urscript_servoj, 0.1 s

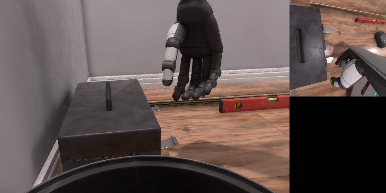R joints 3 57 98 -1 35 64, 587 42 243, -12 65 -75, 5 -75 -66, 55, tips 21 29 176, 30 104 178, 6 105 178, -18 106 173, -39 109 155. Torso joints 131. Camera 292 492 405, 62 -72 -33, -77 -64 -3
servoj([0.0526, 0.9908, 1.7019, -0.0214, 0.6062, 1.1255])
rq_move(153)
set_thumb([0.021, 0.029, 0.176])
set_index([0.030, 0.104, 0.178])
set_middle([0.006, 0.105, 0.178])
set_ring([-0.018, 0.106, 0.173])
set_little([-0.039, 0.109, 0.155])
set_torso([0.131])

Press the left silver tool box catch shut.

servoj([0.1213, 1.0319, 1.6877, 0.1138, 0.6390, 1.0588])
set_index([0.030, 0.105, 0.178])
